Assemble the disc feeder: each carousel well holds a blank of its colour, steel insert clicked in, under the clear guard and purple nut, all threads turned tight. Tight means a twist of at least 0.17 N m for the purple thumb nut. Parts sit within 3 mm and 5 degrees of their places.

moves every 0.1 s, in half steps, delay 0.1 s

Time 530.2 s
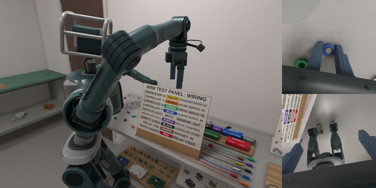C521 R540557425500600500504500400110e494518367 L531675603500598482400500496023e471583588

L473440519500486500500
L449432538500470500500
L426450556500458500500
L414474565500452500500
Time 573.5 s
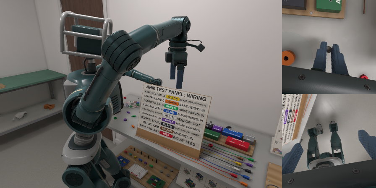C521 R540557425500600500504500400110e494518367 L551656548524593473424500435011e467584588

L562516394494554496500
L562516394494556496500
L560518396492556498500
L560522398492556498500
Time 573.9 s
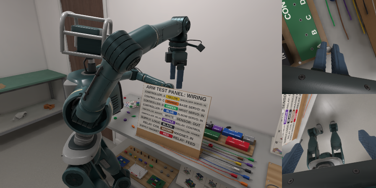C521 R540557425500600500504500400110e494518367 L564659525512591461404500471011e489590580

L555526404492552498500
L549530412494548498500
L534528439496534498500
L521524463498522500500
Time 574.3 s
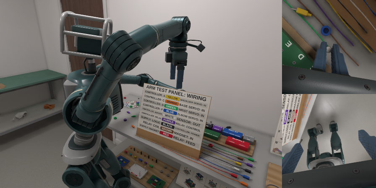C521 R540557425500600500504500400110e494518367 L575665506496589454400500508011e509598562

L510516486498510500500
hold
hold
L500500500
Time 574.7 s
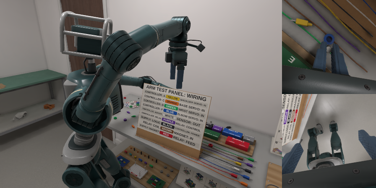C521 R540557425500600500504500400110e494518367 L577667503493588453401500514011e513600554

L500500498
L499500480
L495502462
L495512466
L498522486
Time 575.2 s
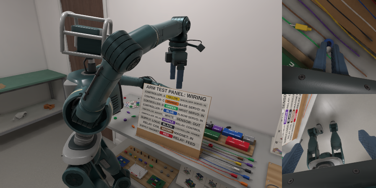C521 R540557425500600500504500400110e494518367 L577668499493588453401500514011e514600553

L500524500
L500518502
L500512500
L500510500
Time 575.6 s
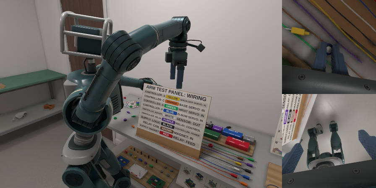C521 R540557425500600500504500400110e494518367 L577672497493588453401500514011e514603552

L500508500
L500506500
L500504500
hold
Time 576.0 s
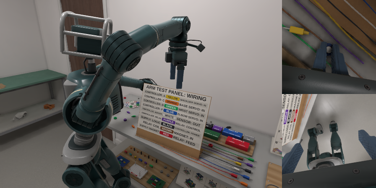C521 R540557425500600500504500400110e494518367 L577674497493588453401500514011e514603551

hold
L500500500500500500521
L500498500500500500524
hold
hold
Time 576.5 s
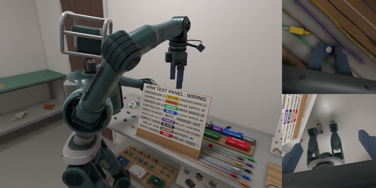C521 R540558425500600500504500400110e494518367 L576674497493588453401500514025e514603551

hold
hold
L500504500
L500508498
L500510498
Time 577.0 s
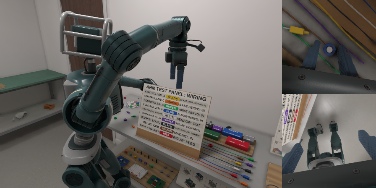C521 R540557425500600500504500400110e494518367 L576674497493588453401500514035e514603551

L500506500500500500465
hold
hold
hold
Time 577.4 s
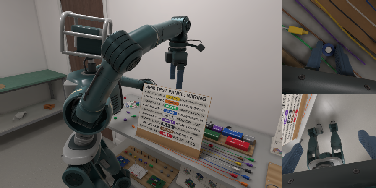C521 R540557425500600500504500400110e494518367 L576675497493588453401500514025e514604550

L500496500
L498480502
L494458508500498500500e493472526
L473444533500488500500
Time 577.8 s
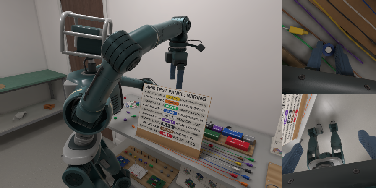C521 R540558425500600500504500400110e494518367 L576672497493588453401500514024e514603551

L446438560500478500500
L427446582500472500500
L421456587500470500500
L417468591500468502500
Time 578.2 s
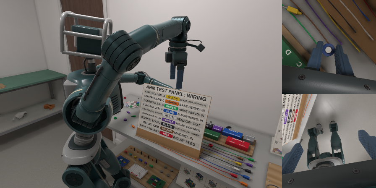C521 R540557425500600501504501400110e494518367 L565660510502589454400501497024e503595568

L417476591500470502500
L417482595500468502500
L417486593500468502500
L417492593500468502500
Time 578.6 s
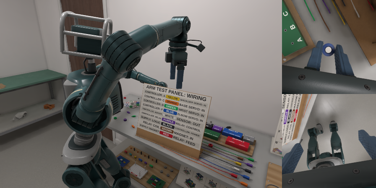C521 R540557425500600501504501400110e494518367 L547655530512589455403501474024e478588585

L417494595500468500500
L415496595500468500500
L417498593500468502500
L417502593498468502500e390460492
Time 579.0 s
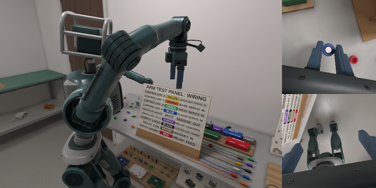C521 R540557425500600501504501400110e494518367 L529653550523589460412501452024e452579590

L415504595498468500500
L417504595500468500500
L415506595500468502500
L419510595500468500500
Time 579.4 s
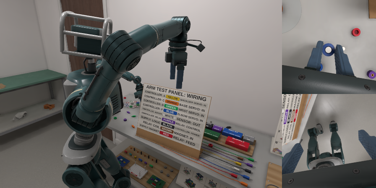C521 R540557425500600501504501400110e494518367 L512654570531589466426500432024e430571587

L417514597500468500500
L419520593500468500500e443494472
L419524593500468500500e449506474
L419530591500470500500e463512481
